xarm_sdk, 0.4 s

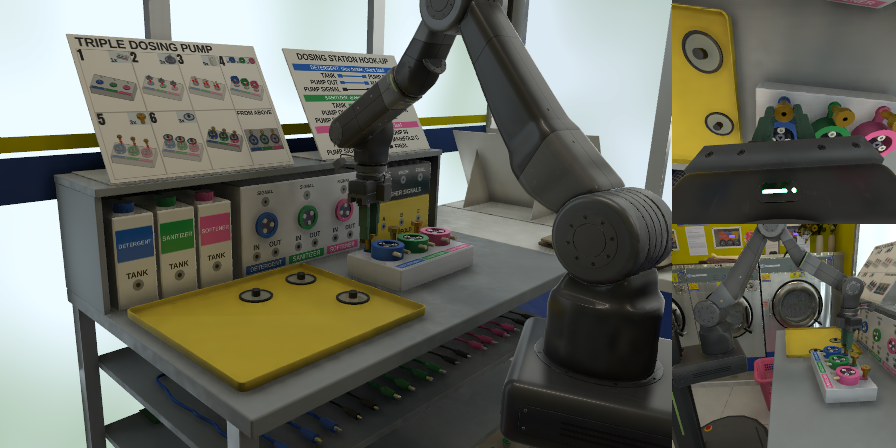R 537 -331 97, 0 0 -100, -17 -99 0, 27. Base. Camera 93 826 418, 40 -88 -24, -91 -42 1
arm.set_servo_cartesian([536.7, -330.6, 97.1, -180.0, 0.0, -9.9])
arm.set_gripper_position(209)
base.move(0.0, 0.0, 0.0)

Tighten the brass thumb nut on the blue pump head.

arm.set_servo_cartesian([537.7, -329.7, 97.0, -179.7, -0.1, -16.1])
arm.set_gripper_position(325)
base.move(-0.1, -0.1, 0.0)
